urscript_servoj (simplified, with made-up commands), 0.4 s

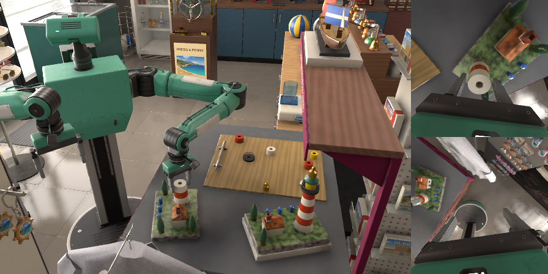R joints 118 36 -97 98 -67 96 -129, 564 -150 342, 0 1 -100, 19 -98 -1, 110. L joints 86 51 -92 114 85 -87 75, 525 225 100, 1 0 -100, 20 -98 0, 62. Torso joints 612. Base. Camera 1501 -85 954, -78 33 -53, 41 91 -2
right: servoj([2.0532, 0.6209, -1.6977, 1.7043, -1.1634, 1.6668, -2.2576])
right: rq_move(0)
left: servoj([1.5014, 0.8840, -1.5976, 1.9957, 1.4859, -1.5116, 1.3122])
left: rq_move(111)
set_torso([0.612])
set_base([0.000, 0.000, 0.0000])

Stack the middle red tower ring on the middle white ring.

left: servoj([1.5089, 0.8858, -1.5925, 1.9986, 1.4939, -1.5199, 1.3126])
left: rq_move(107)
set_base([0.000, 0.000, -0.0003])
